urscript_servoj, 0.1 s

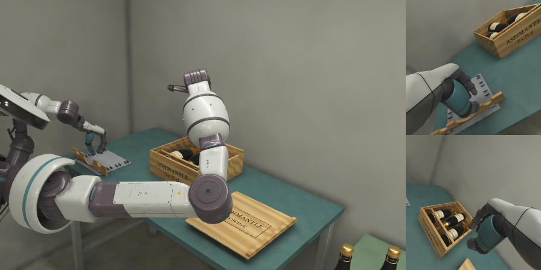R joints 148 78 -75 110 89 -79 24, 675 -425 392, 17 4 -98, 97 17 18, 25, tips 21 35 153, 30 81 154, 5 81 154. L joints 140 55 -100 123 67 -63 55, 700 133 114, 0 0 -100, -94 34 0, 18, tips 22 -39 153, 30 -77 154, 6 -78 155. Torso joints 280. Base. Camera -660 -1019 930, 85 37 -38, 41 -91 4
servoj([2.5805, 1.3635, -1.3026, 1.9203, 1.5451, -1.3827, 0.4235]) # right
rq_move(200) # right
set_thumb([0.021, 0.035, 0.153]) # right
set_index([0.030, 0.081, 0.154]) # right
set_middle([0.005, 0.081, 0.154]) # right
servoj([2.4424, 0.9645, -1.7414, 2.1510, 1.1770, -1.1078, 0.9664]) # left
rq_move(216) # left
set_thumb([0.022, -0.039, 0.153]) # left
set_index([0.030, -0.077, 0.154]) # left
set_middle([0.006, -0.078, 0.155]) # left
set_torso([0.280])
set_base([0.000, 0.000, 0.0000])

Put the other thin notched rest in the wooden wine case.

servoj([2.5805, 1.3626, -1.3028, 1.9203, 1.5446, -1.3830, 0.4241]) # right
set_thumb([0.021, 0.034, 0.153]) # right
servoj([2.4182, 0.9743, -1.7461, 2.1484, 1.1559, -1.0924, 0.9725]) # left
rq_move(214) # left
set_thumb([0.022, -0.038, 0.153]) # left
set_index([0.030, -0.078, 0.154]) # left
set_middle([0.006, -0.077, 0.155]) # left
set_base([0.000, 0.000, -0.0001])
